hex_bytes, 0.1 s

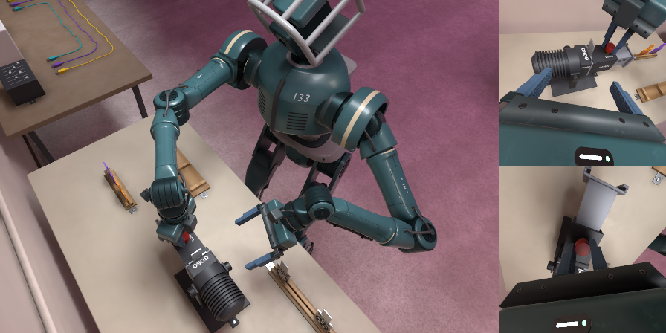R -172 826 402, 2 100 0, 33 -1 95, 26. L -11 787 367, -79 58 -19, -23 0 97, 109. Base. Camera 1008, 0 79 61, 100 0 0

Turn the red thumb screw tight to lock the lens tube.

8008008007F9802AACE7A800800800800800800016800800800
